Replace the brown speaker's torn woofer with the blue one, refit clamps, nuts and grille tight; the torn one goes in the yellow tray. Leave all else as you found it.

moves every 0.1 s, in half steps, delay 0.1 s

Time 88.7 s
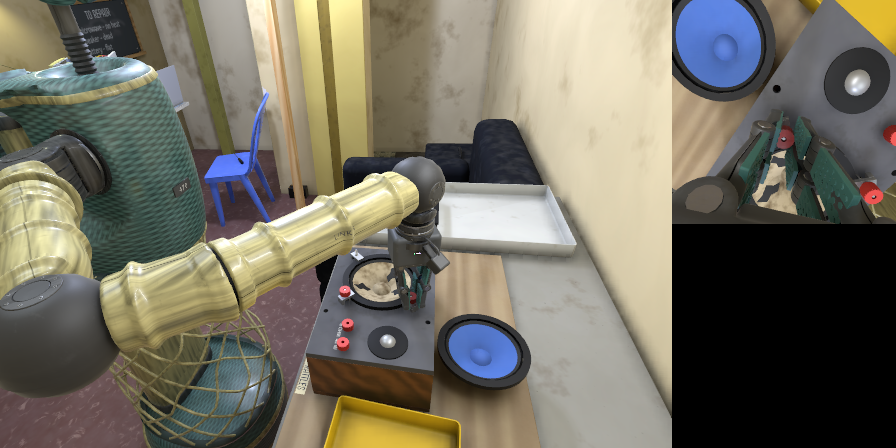C534 R526629380500600500402500479015e428568311

R498500502500400500500e500502500
R498500502500398500500e500506500
R498500502500400500500e500504500
R498500502500398500500e500502500
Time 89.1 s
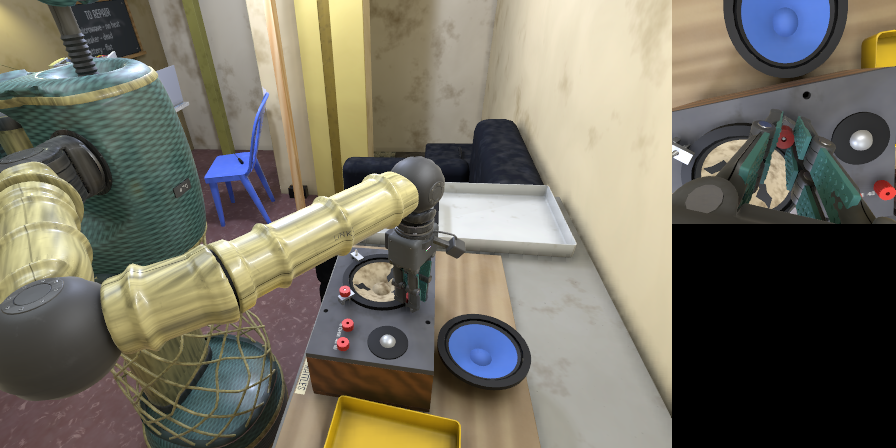C534 R526629380500600499450500413015e428569311

R498500502500398502500e498506498
R498500502500398502500
R498500502502398502500e500502500
R498500502500400502500e500508500
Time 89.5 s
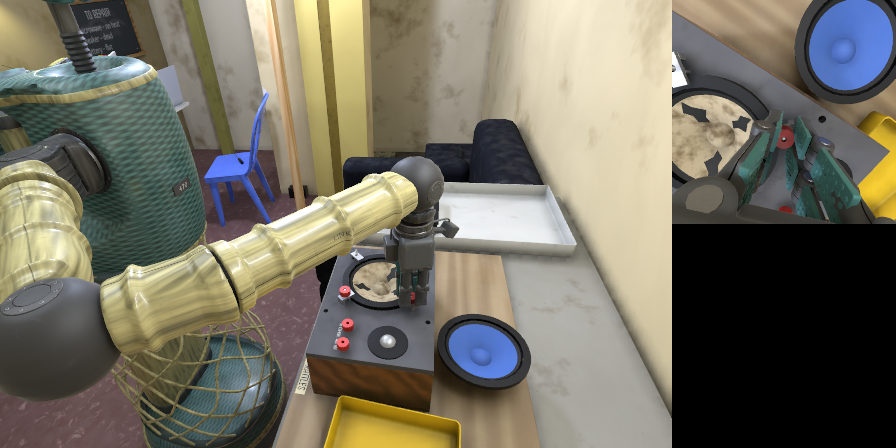C534 R526629380501600500515499401015e427569310

R498500500500400502500e500506500
R498500500500400502500e500502500
R498500500500398502500e500502500
R500500500500400502500e500502500
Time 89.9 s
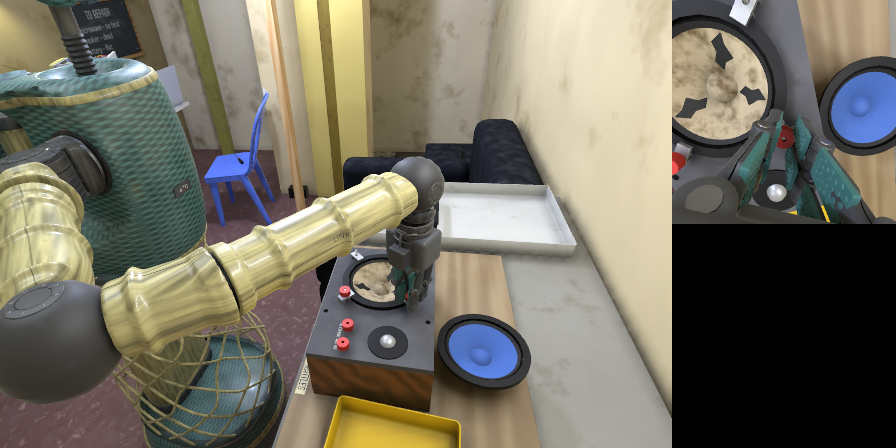C534 R526629380501600500578499438015e427570310

R500500500500400502500e504506502
R500500500500398502500
R500500500500398502500e500502500
R500500500500398500500e500504500
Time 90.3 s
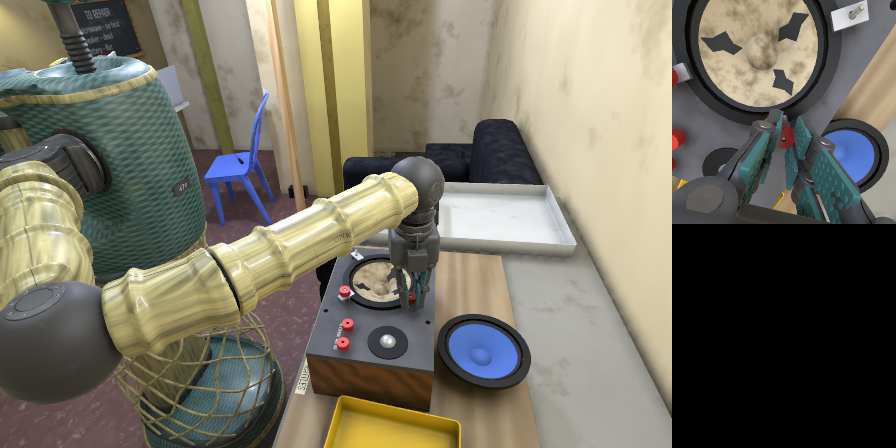C534 R526629380500600500598500518015e427571310

R500500500500400500500e500502500
R500500500500398502500e500502500
R500500500500398502500e500502500
R500500500500398502500e500504500
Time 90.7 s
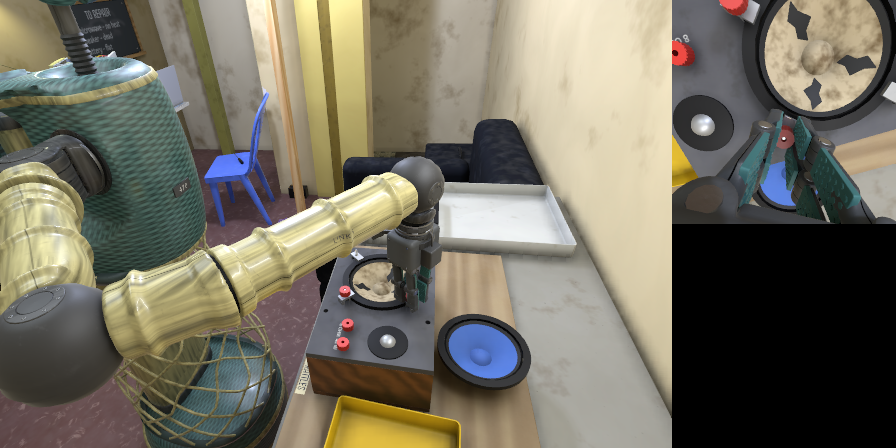C534 R526629380500600500567500574015e427572310

R500500500500398500500
R500500500500400500500e500500500
R500500500500418502500
R500500500500456500500e504506502
